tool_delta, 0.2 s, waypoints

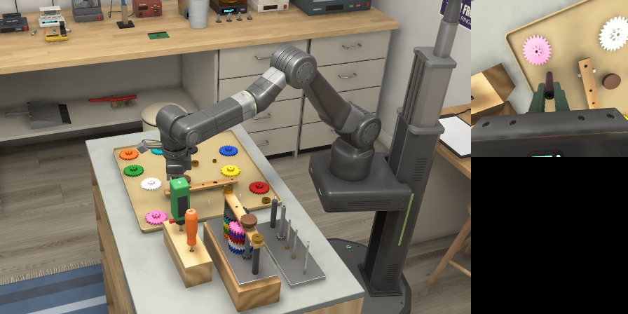R -138 996 1349, 0 100 0, -10 0 99, 14. Base. Camera 1084, 2 55 84, 100 -3 0

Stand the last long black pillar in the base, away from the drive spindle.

R498500472500500500486 B500500500
